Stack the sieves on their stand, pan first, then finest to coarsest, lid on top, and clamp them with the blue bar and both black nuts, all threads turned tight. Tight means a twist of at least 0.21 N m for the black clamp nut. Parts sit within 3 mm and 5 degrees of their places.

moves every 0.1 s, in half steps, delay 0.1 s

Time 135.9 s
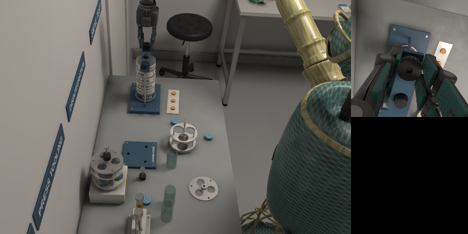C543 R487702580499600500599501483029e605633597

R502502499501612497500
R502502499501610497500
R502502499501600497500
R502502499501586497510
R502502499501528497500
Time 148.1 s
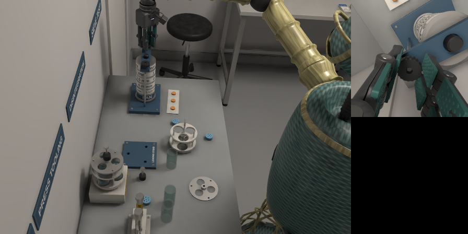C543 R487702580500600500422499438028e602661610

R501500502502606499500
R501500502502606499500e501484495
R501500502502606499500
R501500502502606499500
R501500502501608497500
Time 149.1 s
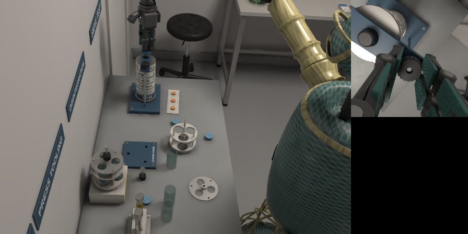C543 R487702580499600500485500599028e604647605

R503500501501606497500
R503500501499606498500
R503500501500606500500
R503502501500606500500
R502502499500606500500
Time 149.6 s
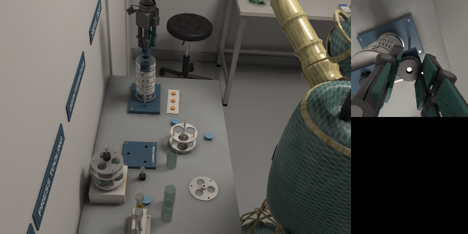C543 R487702580499600500575501566028e605640602

R502502499499606498500
R502502499499606498500
R502502499502606499500
R502502499502608499500e500470477
R502502499502612499500
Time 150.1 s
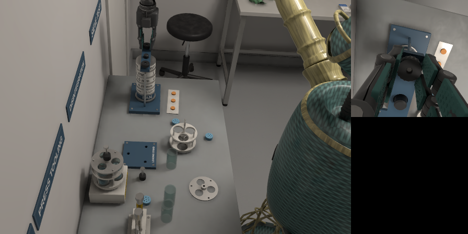C543 R487702580499600500596501473028e605632596

R502502499501612497500
R502502499501610497500
R502502499501602497500
R502502499501586497511
R502502499501528497500
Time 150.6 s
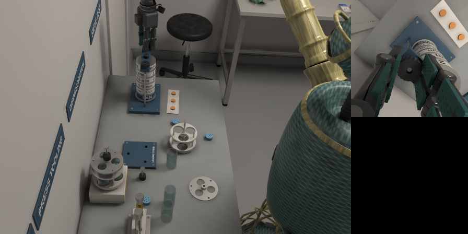C543 R487702580499600500539500408028e605624589

R502502499499460498500
R501500502500418500500
R499500503500402500500
R499498498500396500500
R499500498500396500500
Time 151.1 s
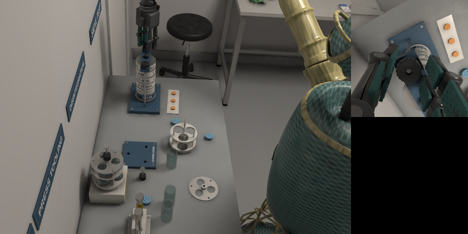C543 R487703580500600500585500448039e605629594

R499500498500396500500
R500500500500396500500
R499498498500396500500
R501500497500396500500
R502500499500396500500
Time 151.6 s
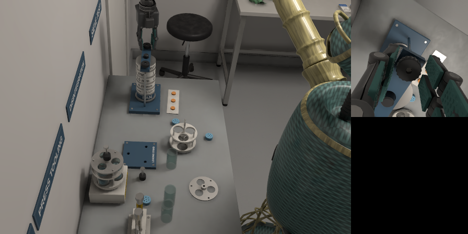C543 R487703580500600500591500542039e605638600

R500500500499396498500
R499500498499396498500
R499500498500396500500
R500500500498396501500
R502498499498396501500
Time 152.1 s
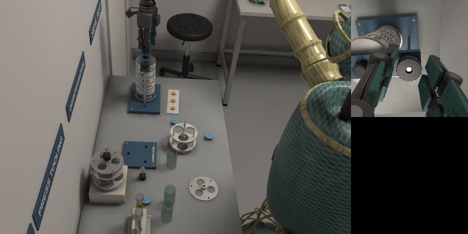C543 R487703580500600500516500599039e605645604

R499500498500396500500
R499500498500396500500
R499498498500396500500
R502500499500396500500e494530513
R500500500500396500500
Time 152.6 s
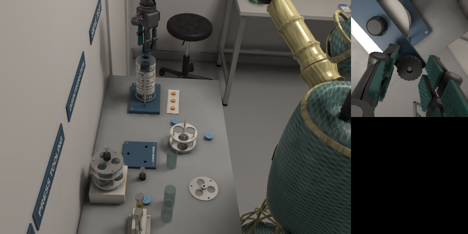C543 R487702580500600500434500575039e604650606

R500502500500396500500
R499498498500404500500
R501498497500414500500
R499498498500446500500
R500500500500478500500
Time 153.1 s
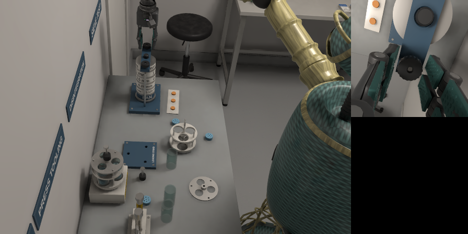C543 R487703580500600500400500495039e603657609

hold
R501500497500500500461
hold
hold
hold
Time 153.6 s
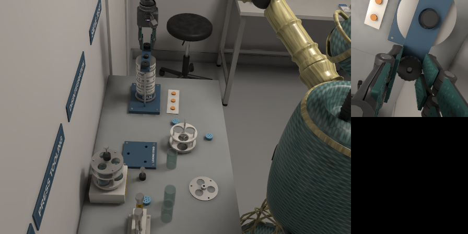C543 R487703580499600500400499493029e603657609

hold
hold
R502500499499536498500
R502500499499570498500
R502500499502590499500
R502500499502598499500
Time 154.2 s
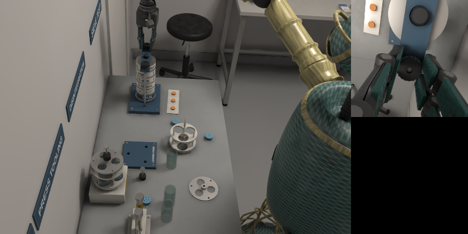C543 R487703580499600500402499518029e603655609

R502500499499602498500e500484493
R502500499499602498500
R502500499499602498500
R502500499499602498500
R502500499499602498500
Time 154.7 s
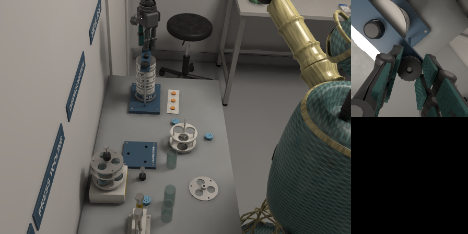C543 R487703580499600500456500590029e604650606

R502500499500604500500
R502500499500604500500
R503502501499602498500e500480488
R502502499499596498500
R502502499500588500500
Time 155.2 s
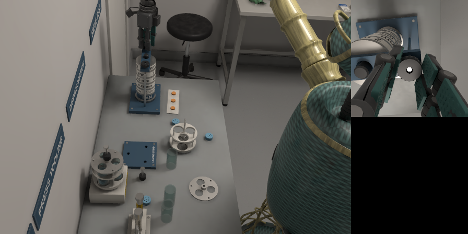C543 R487703580499600500546500589029e605643603

R502502499502568499500
R503502501501548497500
R503502501499532498500
R503502501500522500500
R503502501502514499500
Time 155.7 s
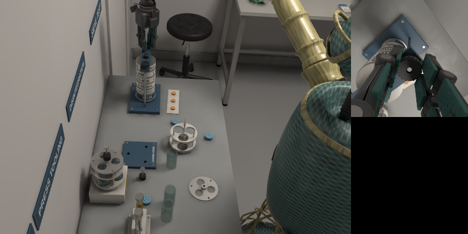C543 R487703580500600500585501552029e605639600

hold
hold
R502500499500504500519
hold
hold
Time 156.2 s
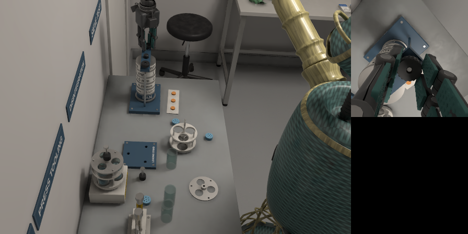C543 R487703580499600500587501549043e606638600

hold
R499496498501498497500
R500478500502486499500
R501462497500470500500
R500458484500452500500
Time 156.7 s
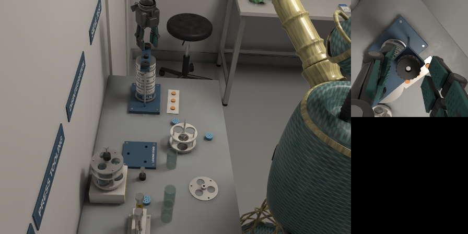C543 R487700580500600500584500555048e605638600

R500468469500438500500
R499484444500432500500
R501496425500430500500
R501500408500430500500e477508493
R501500404499430498500e472510491
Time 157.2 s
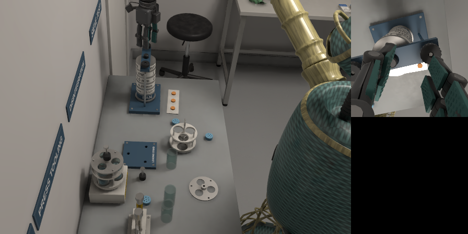C543 R487694569500600500544500590048e603638599

R500502414499432498500
R500504430498432501500
R501518455498430501500
R502532476499432498500
R499538491499446498500
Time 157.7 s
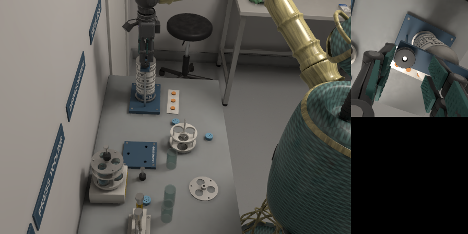C543 R487696549500600500480499598048e597641597

R499534498498462501460
R502518499498480501460
R502506499500494500460
R499500498500500500466
R499500498500500500500
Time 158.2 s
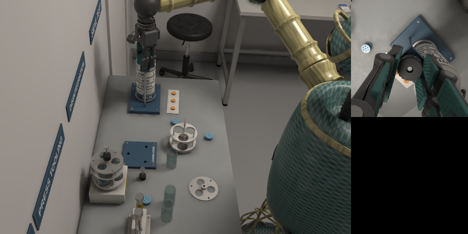C543 R487703548500600500451500587030e596646599

hold
hold
R499500498500534500500
R499500498500568500500
R500500500500582500500
R500500500500584500500
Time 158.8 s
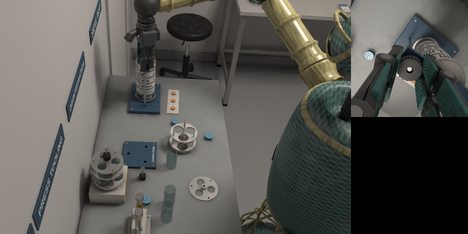C543 R487703547500600500481500598029e596642598

R500500500502584499500e504478488
R500500500502586499500
R500500500502586499500
R500500500500584500500
R500500500502586499500
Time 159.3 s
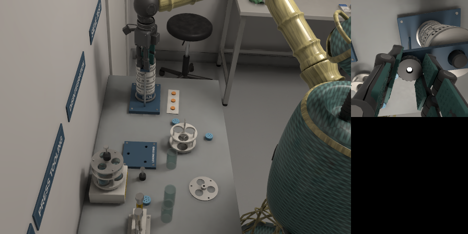C543 R487703547500600500548500588029e597637595

R500500500502582499500
R501500502502566499500
R501500502500548500500
R501500502500532500500
R503500501502522499500
